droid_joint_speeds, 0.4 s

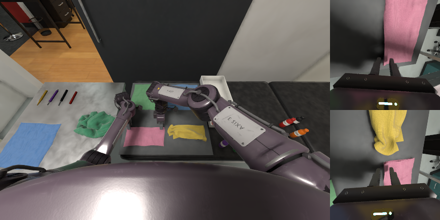R joints 70 -17 -126 32 -70 31 53, 441 29 33, -36 -1 -93, -93 -1 36, 26. L joints 16 8 -18 71 49 -113 54, 437 237 34, -36 0 -93, -93 -1 36, 25. Torso joints 750. Base. Camera 125 3 748, 52 0 -85, 1 -100 0

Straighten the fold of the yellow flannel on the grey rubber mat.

[0.20, 0.39, 0.33, 0.72, 0.10, -0.60, 0.27, 0.73, -0.09, 0.00, 0.02, 0.29, 0.09, 0.13, -0.02, 0.75, 0.000, 0.000, 0.000, 0.000]
